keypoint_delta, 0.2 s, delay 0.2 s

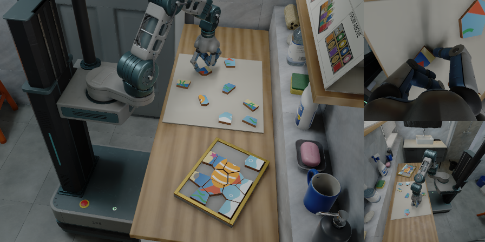R 122 999 1357, 0 100 0, 54 -1 -84, 0, tips 0 22 127, 41 0 158, 0 -18 94, -41 0 158. Base. Camera 1047, 1 71 71, 100 -2 0

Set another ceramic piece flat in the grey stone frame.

R499510500t500506494i500500500m500495499r500500500 B500500500
